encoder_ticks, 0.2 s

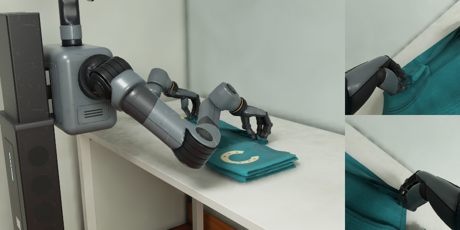R joints 25 50 -38 115 12 -68 61, 621 -203 31, 24 -2 -97, 97 -7 24, 9, tips 17 35 123, 25 60 124, 6 61 125, -14 61 121. L joints 28 49 -46 123 10 -73 63, 577 123 42, 24 -1 -97, -97 6 -24, 7, tips 17 -36 123, 25 -60 125, 6 -60 124, -14 -59 121. Torso joints 532. Base. Camera -431 -1353 507, 51 82 -25, 85 -53 -3
2329,2621,1613,3354,2181,1273,2741,9,17,35,123,25,60,124,6,61,125,-14,61,121,2363,2602,1528,3446,2158,1221,2760,7,17,-36,123,25,-60,125,6,-60,124,-14,-59,121,532,0,0,2048

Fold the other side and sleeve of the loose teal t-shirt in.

2356,2619,1616,3343,2240,1240,2716,21,17,26,123,26,66,124,6,67,124,-15,67,121,2384,2596,1536,3434,2212,1198,2742,20,17,-27,123,26,-65,125,6,-66,124,-15,-66,121,532,0,0,2048
